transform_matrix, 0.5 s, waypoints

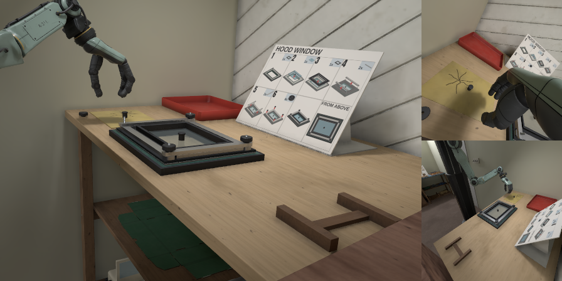R 523 314 102, 1 -1 -100, 100 -8 1, 47, tips 19 23 149, 27 89 150, 5 89 150, -16 90 146. Base. Camera 216 -880 283, 47 84 -26, 88 -48 5
matrix: 0.083 0.997 0.006 0.523 0.996 -0.083 -0.011 0.314 -0.011 0.006 -1.000 0.102; gripper: 0.047; thumb: 0.019 0.023 0.149; index: 0.027 0.089 0.150; middle: 0.005 0.089 0.150; ring: -0.016 0.090 0.146
base: 0.000 0.000 0.000

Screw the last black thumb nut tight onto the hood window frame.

matrix: -0.123 0.992 -0.004 0.472 0.992 0.123 -0.003 0.418 -0.003 -0.004 -1.000 0.092
